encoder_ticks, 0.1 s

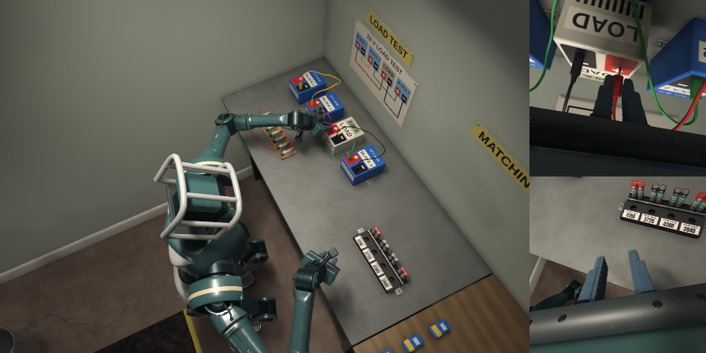R joints 83 63 -64 133 -97 69 27, 417 -135 222, 47 47 -75, 71 -71 0, 30. L joints 33 67 -25 101 -135 65 -141, 564 464 122, 71 19 -68, -26 97 0, 13. Torso joints 374. Base. Camera 251 -504 1471, 0 50 -87, 98 -15 -9
2990,2763,1321,3561,945,2835,2354,30,2421,2809,1766,3202,507,2785,444,13,374,0,0,2048

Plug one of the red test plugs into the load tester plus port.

2990,2763,1321,3561,945,2835,2354,30,2413,2809,1764,3204,501,2778,450,0,374,0,0,2048
